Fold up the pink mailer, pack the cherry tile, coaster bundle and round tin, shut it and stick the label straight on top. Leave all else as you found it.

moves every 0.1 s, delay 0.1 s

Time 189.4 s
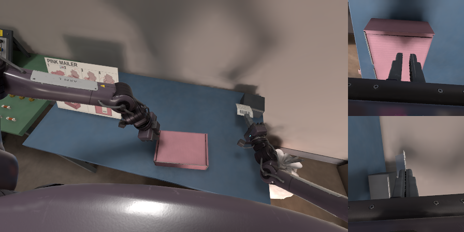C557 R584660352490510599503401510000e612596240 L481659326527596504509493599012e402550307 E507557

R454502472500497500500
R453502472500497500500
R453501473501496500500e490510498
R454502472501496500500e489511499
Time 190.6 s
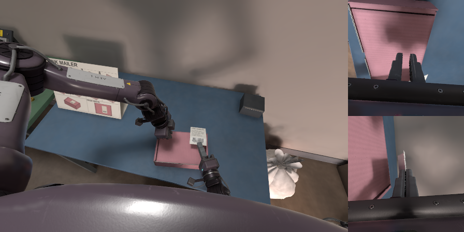C557 R523663316477510597501401511000e593612231 L499663329524597501509496600012e423554316 E507557

R474518483496498500500 L530504504
R487523490494499500500e489505501 L531504505499500501500
R497525495493500501500 L529505504498500501500
R501516498495500501500 L518503502499500501500
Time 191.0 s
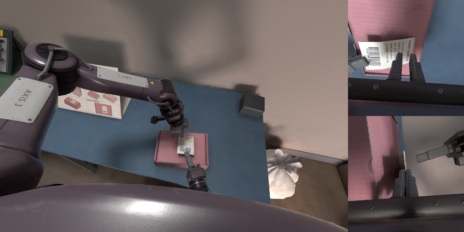C557 R514672310475517595502402518000e588616231 L513665332522598499509499600012e438558319 E507557

L505500500
hold
L498499499
hold
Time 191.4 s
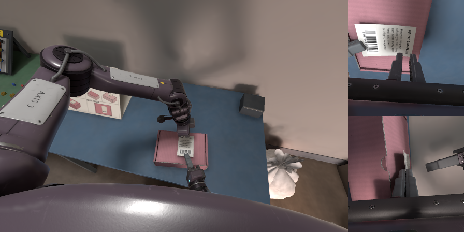C557 R514674310475520595503402521000e587616230 L516666332521598498509500600012e439558319 E507557

hold
L500517497
L499533496
L499527497
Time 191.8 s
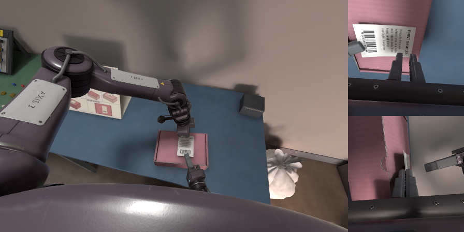C557 R514674310475520595503402521000e587615230 L515673331521598498509500600012e441563318 E507557

L500513499
L499507499
R499499499500500500510 L499506498
R499498499500499500500 L499504499
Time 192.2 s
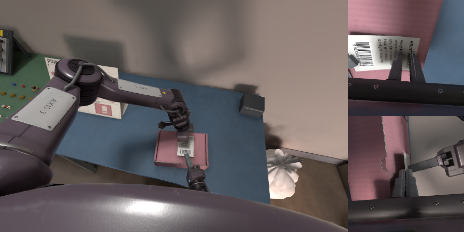C557 R514674310475520595502402521000e588616230 L516678331521598498509500600012e442566317 E507557

R500496499500499500513
hold
hold
hold
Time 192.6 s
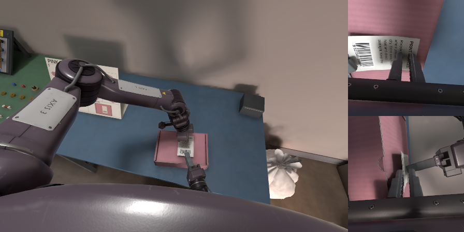C557 R514674310474520595502402521013e588615231 L516678332521598498509500600012e442566318 E507557

R501498497 L499502497
R504495483 L498495488e497495501
R511491471500500500527 L497489478e493491502
R525486479497500500500 L498492477
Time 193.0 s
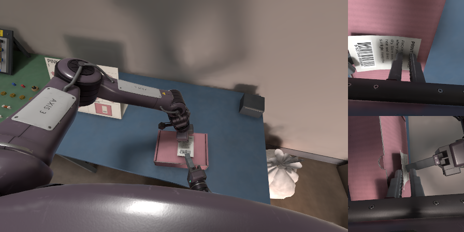C557 R516671303474520594502402521013e592613227 L515675326521598498509500600012e440564317 E507557

R538484495492500501500 L498502480
R545483505491500501500 L499509489
R545483506491500501500 L500511498
R545483506490500501500
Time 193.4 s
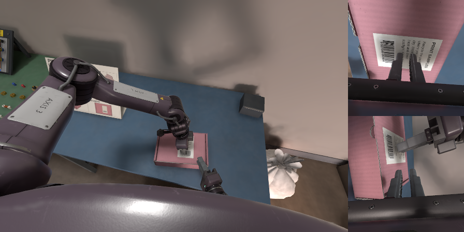C557 R535664304474532591503406534020e611598227 L515678322521598498509500600012e440566318 E507557

R541484504491500501500e534455504 L499504499
R524490502495500500500
L499502497
L498495488
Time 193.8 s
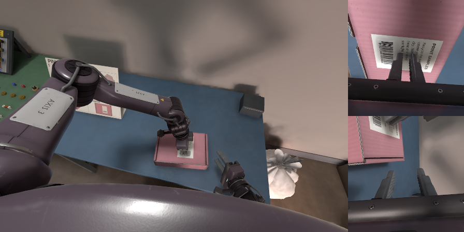C557 R546660305474540588504410542040e620586228 L515678322521598499509499600012e440566318 E507557

R499499500 L497488477
L497492477
L498503481
L498510489
